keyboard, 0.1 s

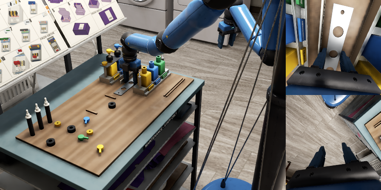R 387 776 1670, -6 99 15, -92 1 -40, 53. L -85 917 1568, 0 100 0, 85 0 -53, 44. Base. Camera 941, -2 54 84, 100 3 0

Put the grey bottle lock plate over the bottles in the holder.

L> d1 r9 x8
